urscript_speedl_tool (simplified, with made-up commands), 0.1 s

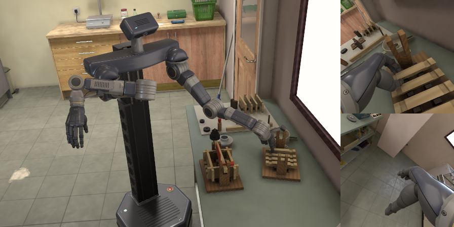R -429 757 1227, 0 100 0, 0 0 -100, 96, tips 15 -12 123, 21 106 124, 4 106 125, -13 107 122, -28 104 102. L 485 1062 1495, 28 96 -6, -23 1 -97, 15, tips 15 -31 124, 23 -61 125, 6 -61 126, -10 -43 56, -22 -41 51. Base. Camera 1908, -3 48 88, 100 7 0

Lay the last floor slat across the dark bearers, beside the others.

right: speedl(in_tool([0.000, 0.000, 0.000, 0.00, 0.00, 0.00]), a=5)
right: rq_move(0)
right: set_thumb([0.000, 0.000, 0.000])
right: set_index([0.000, 0.000, 0.000])
right: set_middle([0.000, 0.000, 0.000])
right: set_ring([0.000, 0.000, 0.000])
right: set_little([0.000, 0.000, 0.000])
left: speedl(in_tool([-0.006, -0.001, 0.016, 0.00, 0.00, 0.00]), a=5)
left: rq_move(253)
left: set_thumb([0.000, 0.000, 0.000])
left: set_index([0.000, 0.000, 0.000])
left: set_middle([0.000, 0.000, 0.000])
left: set_ring([0.000, 0.000, 0.000])
left: set_little([0.000, 0.000, 0.000])
set_base([0.000, 0.000, 0.00])
